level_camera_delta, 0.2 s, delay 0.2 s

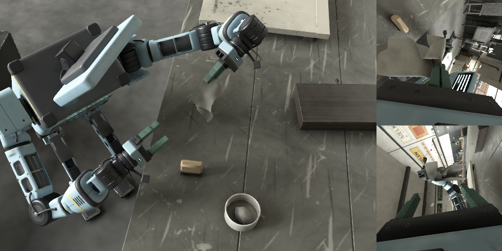R -80 1079 767, 75 -26 61, 20 97 16, 100. L 75 961 892, -66 52 -54, -40 -86 -33, 2. Camera 1347, 1 80 59, 100 -1 0

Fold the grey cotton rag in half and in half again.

R500500500 L500500500500500500498
